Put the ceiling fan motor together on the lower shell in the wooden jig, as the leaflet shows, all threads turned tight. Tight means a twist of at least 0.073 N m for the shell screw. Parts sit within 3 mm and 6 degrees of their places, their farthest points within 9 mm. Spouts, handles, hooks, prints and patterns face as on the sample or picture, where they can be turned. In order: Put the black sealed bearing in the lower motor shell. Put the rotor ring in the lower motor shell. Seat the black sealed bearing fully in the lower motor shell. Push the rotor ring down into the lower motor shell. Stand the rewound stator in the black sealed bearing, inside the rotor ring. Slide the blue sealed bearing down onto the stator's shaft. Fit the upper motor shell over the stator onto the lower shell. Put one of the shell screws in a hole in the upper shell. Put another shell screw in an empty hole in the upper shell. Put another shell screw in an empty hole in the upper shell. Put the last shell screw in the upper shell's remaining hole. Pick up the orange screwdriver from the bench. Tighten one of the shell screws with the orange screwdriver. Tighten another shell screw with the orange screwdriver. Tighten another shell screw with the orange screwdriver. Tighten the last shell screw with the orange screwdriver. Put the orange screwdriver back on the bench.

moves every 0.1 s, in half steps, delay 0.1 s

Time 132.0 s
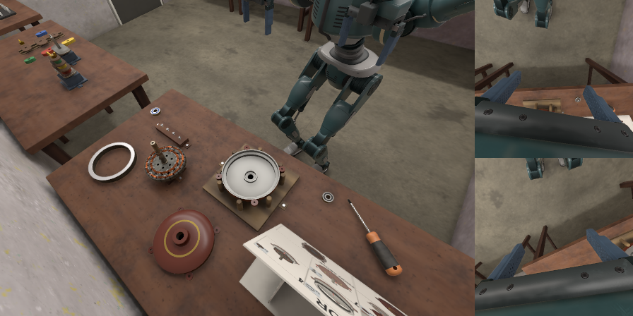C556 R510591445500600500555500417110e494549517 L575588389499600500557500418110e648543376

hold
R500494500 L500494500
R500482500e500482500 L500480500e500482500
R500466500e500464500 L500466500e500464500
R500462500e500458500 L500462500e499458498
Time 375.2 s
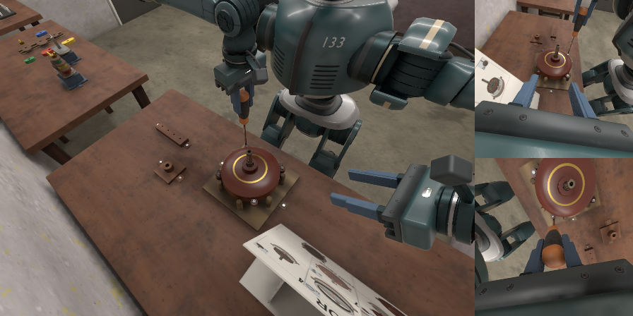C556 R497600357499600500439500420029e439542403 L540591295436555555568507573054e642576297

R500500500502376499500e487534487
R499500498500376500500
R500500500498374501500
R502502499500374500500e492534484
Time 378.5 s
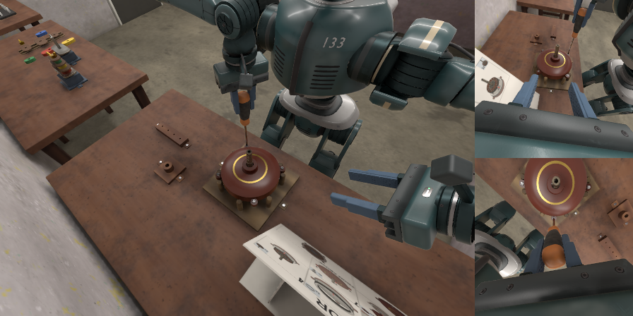C556 R497601357501600501401501487029e442536407 L540591295436555555568507573054e642576297

R500510503504624502500e524464511
R498510501503626500500e529462513
R498510501503626500500
R498510501502626499500
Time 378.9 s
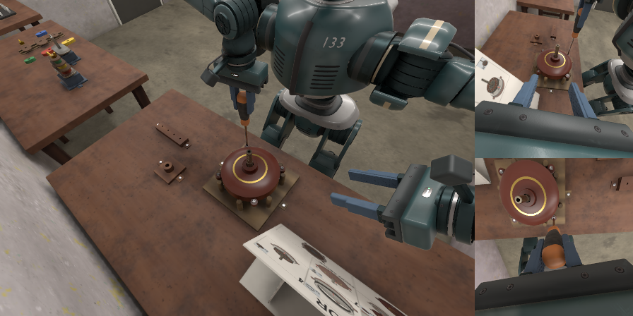C556 R497601357501600501427501568029e447528410 L540591295436555555568507573054e642576297

R500508500502616499500
R500502500500552500500
R500494500500482500500
R500494500500424500500
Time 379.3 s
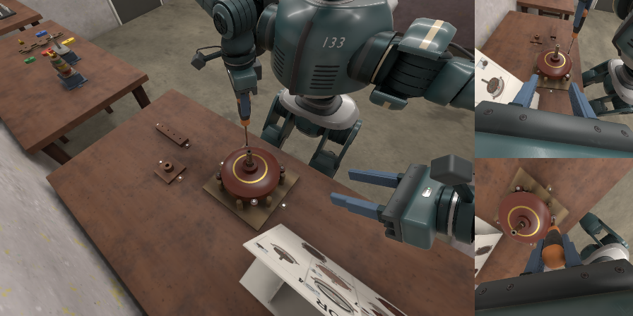C556 R497600357501600500468500595029e450525412 L540591295436555555568507573054e642576297

R501496502500392500500e475530485
R500500503501378502500
R498498501501376502500
R500500500502376499500
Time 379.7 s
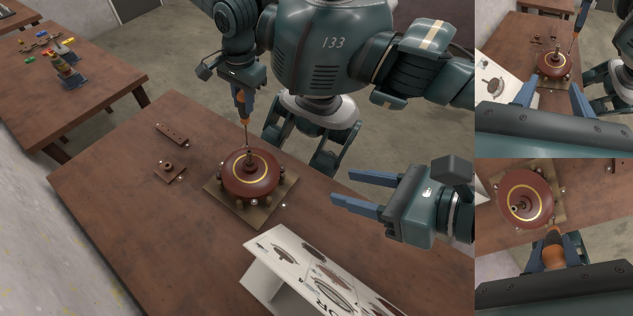C556 R497600357500600502409499541029e445532408 L540591295436555554568507573054e642576297

R500500500502376499500e478538482
R498500501500374500500
R500500500500376500500
R500502500500374500500e485534484
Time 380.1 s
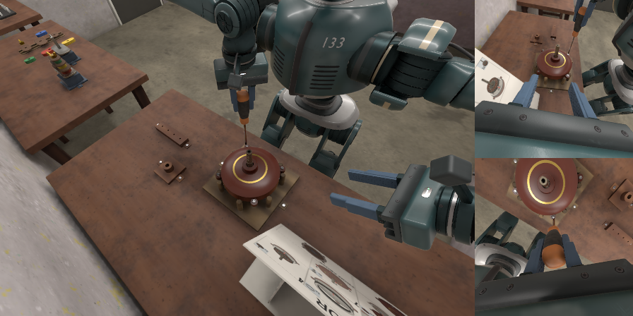C556 R497600357499600501406500465029e440541404 L540591295436555555568507573054e642576297

R500502500502376499500
R500500500500374500500
R500500500500376500500e487534487
R499500498500374500500
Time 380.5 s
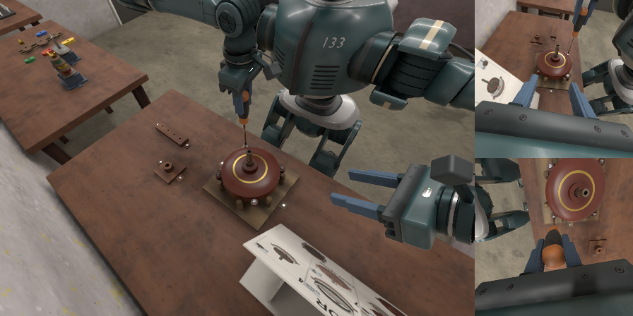C556 R497600357498600500479499402029e437548401 L540591295436555554568507573054e642576297

R500500500502374499500
R502500499502374499500e492536484
R502502499500374500500
R502500499500376500500
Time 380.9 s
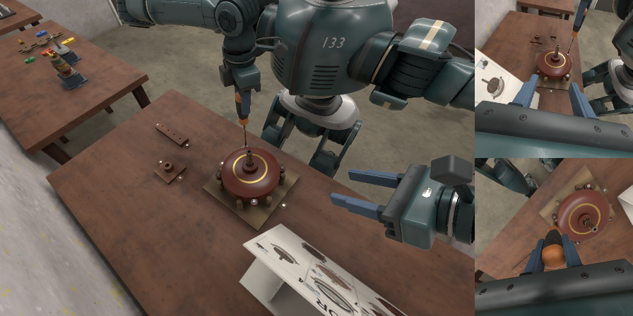C556 R497600357499600499555500416029e435555398 L540591295436555555568507573054e642576297

R502500499500376500500e496530488
R502500499500374500500
R500500500500384500500e499508498
R500500500500424500500
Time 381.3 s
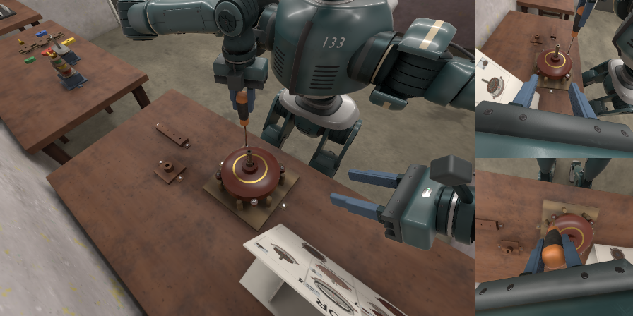C556 R497600357500600498599500489029e435561396 L540591295436555555568507573054e642576297

R500500500500468500500
hold
hold
R500508500500482500500e500502500
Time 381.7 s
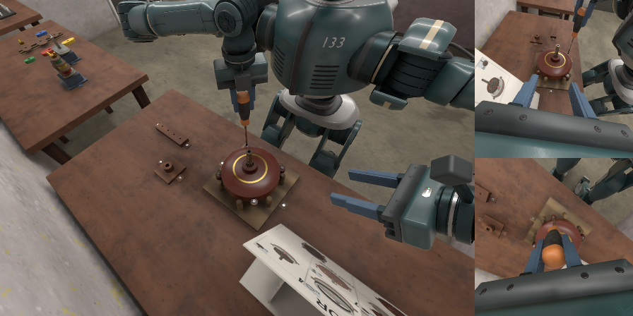C556 R497600357500600498599500513029e435561396 L540591295436555555568507573054e642576297

R501514502500474500500
R500514500500520500500
R499512498500582500500
R499512498500618500500e503472513
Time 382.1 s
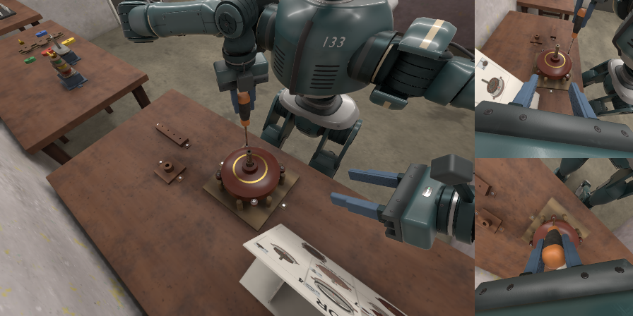C556 R497601357500600499600500509029e435559396 L540591295436555554568507573054e642576297

R497512500500626500500e504470515
R497512500498626501500e504470515
R496512501498626501500e507468515
R496512501500626503500e509466514
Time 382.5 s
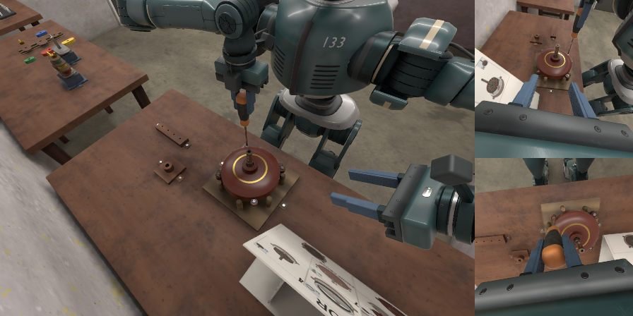C556 R497601357500600499561499421029e436552400 L540591295436555554568507573054e642576297

R497512503501624502500e509470511
R497512503501626502500e512466511
R497512503503626503500e513464510
R497512503503628503500e516464510
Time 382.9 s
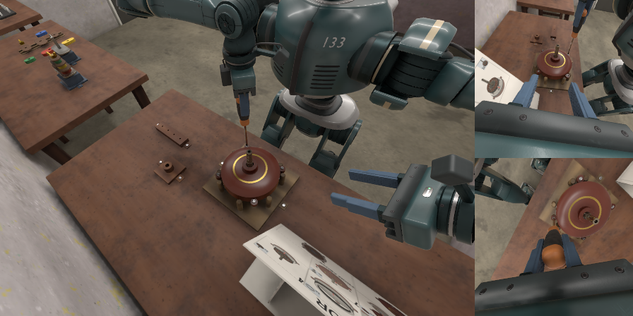C556 R497601357500600499489499401029e438545403 L540591295436555554568507573054e642576297

R497512503503626503500e516466510
R497512503503628503500e519464510
R498512504503626503500e519464510
R500510503504626502500e520464509
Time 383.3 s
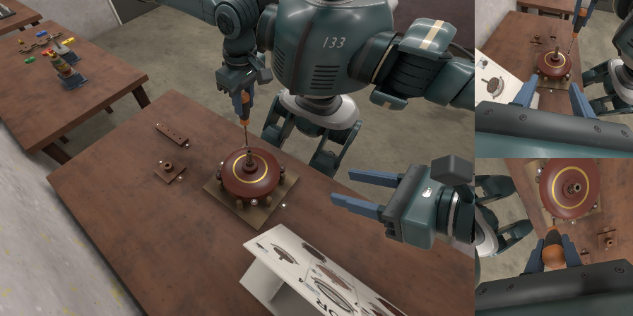C556 R497601357500600500416500446029e441538406 L540591295436555555568507573054e642576297

R498510501503626500500e523462512
R498510501503624500500e526462513
R500510503503626500500e529462513
R498510501503626500500e531462513
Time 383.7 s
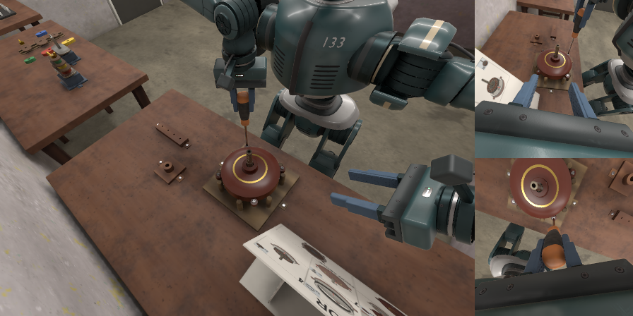C556 R497601357501600501405501530029e446530409 L540591295436555555568507573054e642576297

R498510501503626500500e534460513
R500510500502626499500
R500510500500620500500
R500510500500578500500
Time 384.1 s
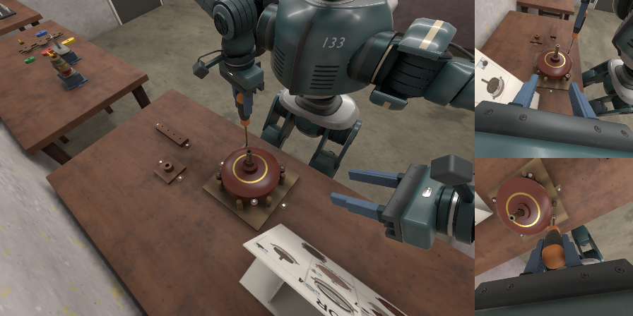C556 R497601357502600501463500593029e453522413 L540591295436555555568507573054e642576297

R500510500500532500500
hold
hold
R500502500500478500500
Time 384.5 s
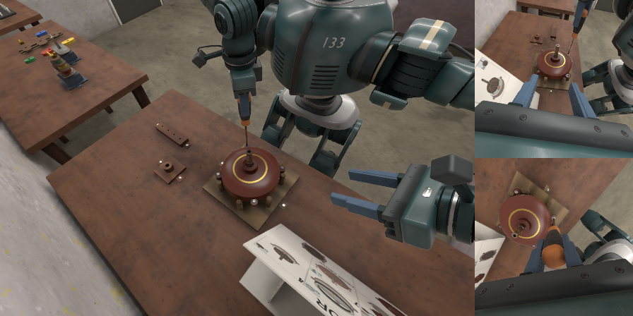C556 R498601357501600500485500599029e455521413 L540591295436555555568507573054e642576297

R500494500500450500500
R500494500500416500500
R500494503500390500500e467534485
R500500503500380500500
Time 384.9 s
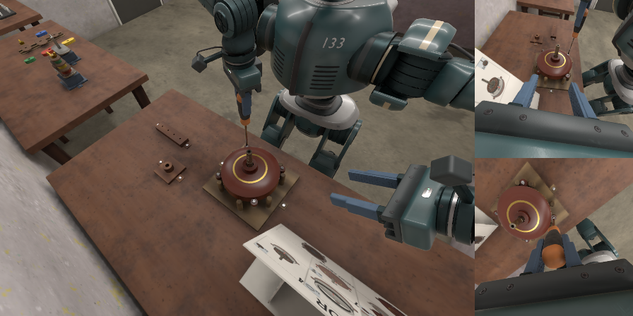C556 R498600357501600501445500584029e450526411 L540591295436555555568507573054e642576297

R500500500500374500500
R500500500500374500500e474540480
R500500500500376500500
R498500501500376500500
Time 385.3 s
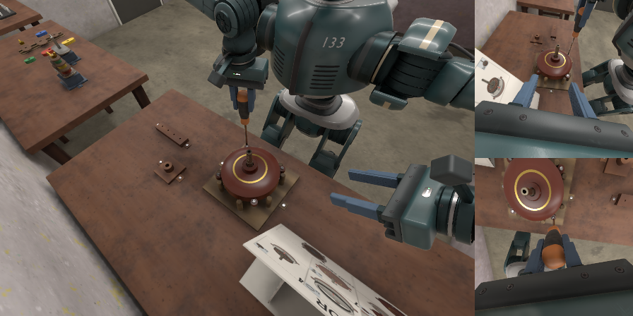C556 R497600357500600501400500509029e443534407 L540591295436555555568507573054e642576297

R498500501501374502500e480536482
R500500500501374502500
R502500499500376500500
R500502500502376499500e485536484
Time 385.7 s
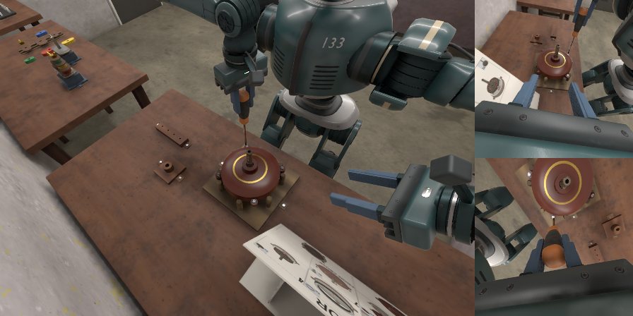C556 R497600357498600501430499428029e439542403 L540591295436555554568507573054e642576297

R497502500502374499500
R500500500500376500500
R502500499500374500500e489534486
R502500499500376500500
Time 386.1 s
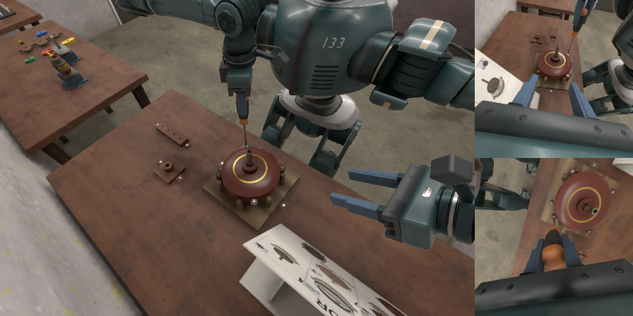C556 R497600357499600499513500401029e437550400 L540591295436555554568507573054e642576297

R502500499500376500500
R502500499500376500500e493534485
R502502499500374500500
R502500499500376500500
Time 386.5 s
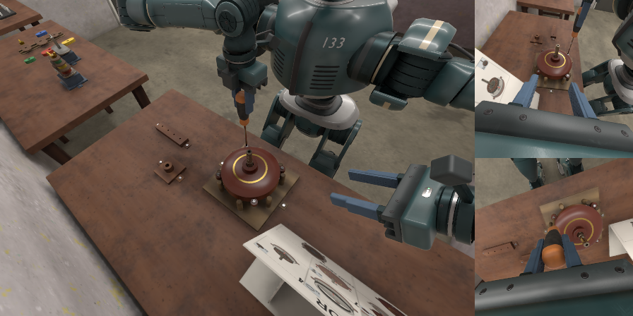C556 R497600357499600498585500448029e435557397 L540591295436555555568507573054e642576297

R500500500500382500500e497530487
R500500500500424500500
R500500500500470500500
R500500500
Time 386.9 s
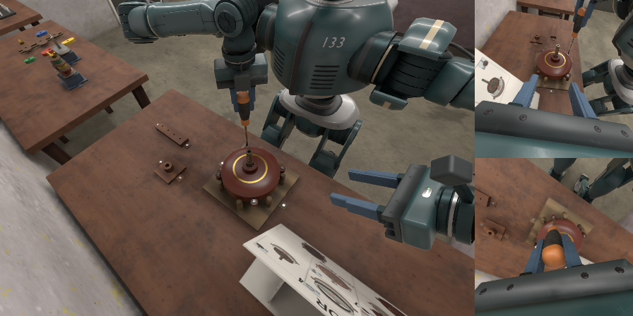C556 R497600357501600498599500513029e435561395 L540591295436555555568507573054e642576297

hold
R500502500500498500500
R500508500500480500500
R498514501500472500500
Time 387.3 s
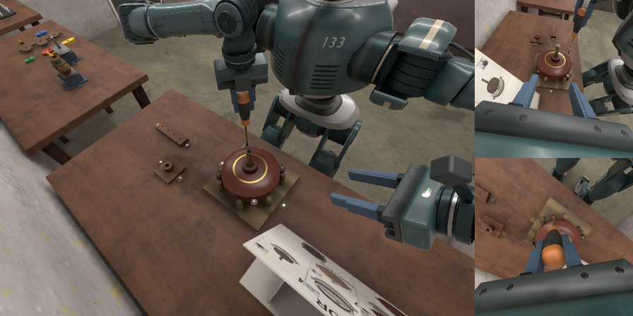C556 R497600357500600499599500515029e435562395 L540591295436555555568507573054e642576297

R497514500500516500500
R497512500500572500500
R497512500500604500500e501474514
R497512500500608500500e501470517
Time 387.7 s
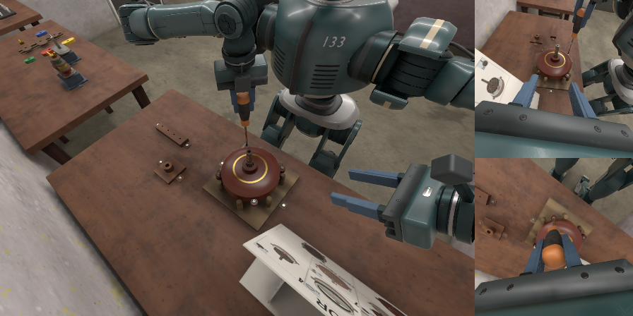C556 R497601357500600499600500492029e435560396 L540591295436555554568507573054e642576297

R497512500500610503500
R497512500500612503500
R496512501500612503500
R496512501501614502500e507470512
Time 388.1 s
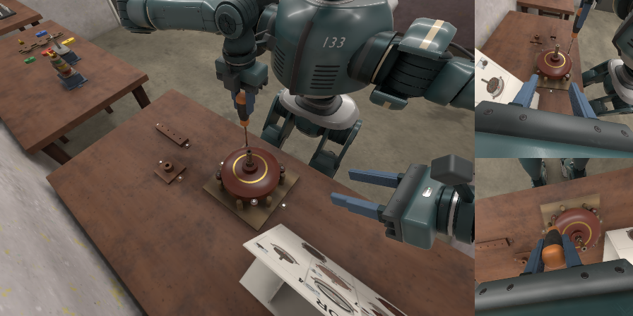C556 R497601357500600499559499419029e435554399 L540591295436555554568507573054e642576297

R496512501501614502500
R496512501503614503500
R497512503503614503500
R497512503503610503500e510468510
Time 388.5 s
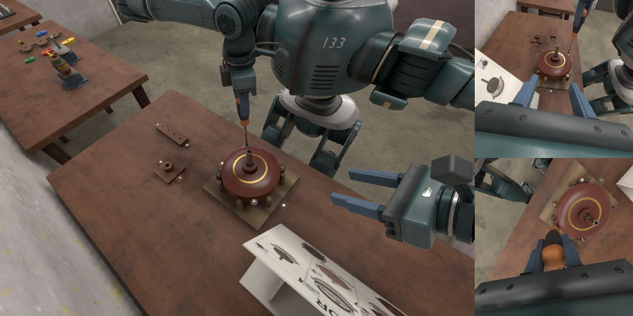C556 R497601357500600500496500400029e437549401 L540591295436555554568507573054e642576297

R495512504503574503500
hold
R494512502503512503500
hold
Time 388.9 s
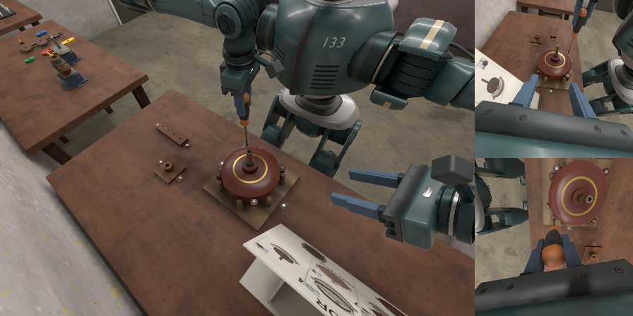C556 R497601357500600500459500409029e438546403 L540591295436555555568507573054e642576297

R496510501503504503500
R496500501503484503500
R496488501503462503500
R492478496501444504500
R488474489500438503500
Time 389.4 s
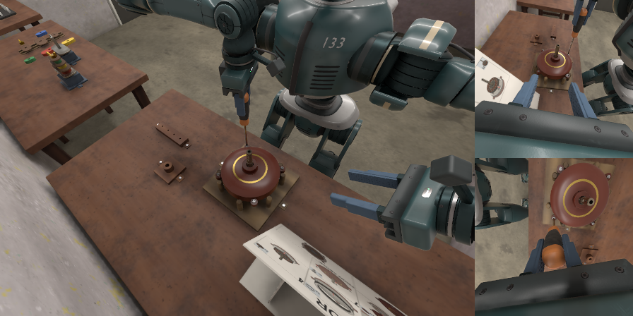C556 R496599357498600500481500402029e438547402 L540591295436555555568507573054e642576297

R482476478500436500500
R476480468502434499500e495516491
R469484458500434500500e497516490
R465488454500436500500e497520487
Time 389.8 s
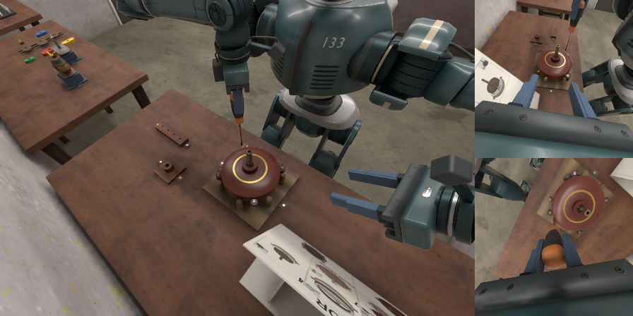C556 R492595352499600500522500402029e437550400 L540591295436555554568507573054e642576297

R460494450500436500500e497524484
R457498447500434500500e498524481
R458502449498434501500e499522483
R462506451498434501500
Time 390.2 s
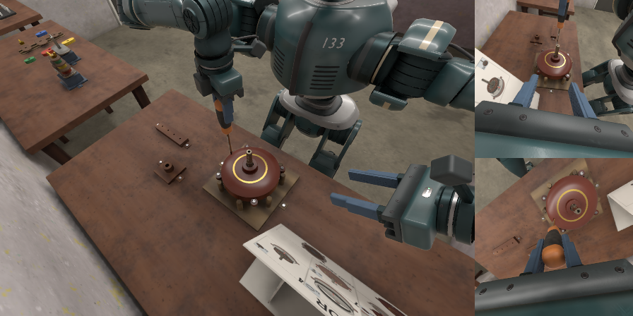C556 R484593341499600500563500422029e437555396 L540591295436555554568507573054e642576297

R467514457500434500500e503512487
R471516464500434500500e502500496
R479518474498436501500e501506494
R486520483498438501500e498516494
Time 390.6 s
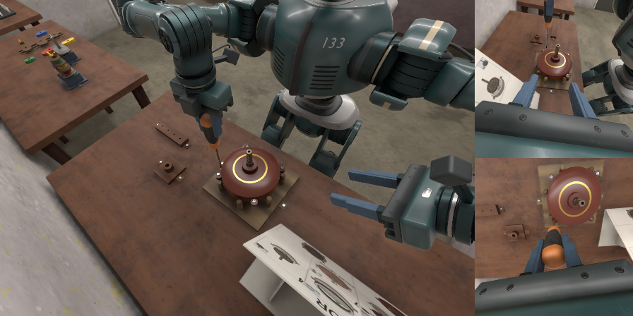C556 R477596333500600499591500459029e437557394 L540591295436555555568507573054e642576297

R495514491500460500500
hold
hold
hold
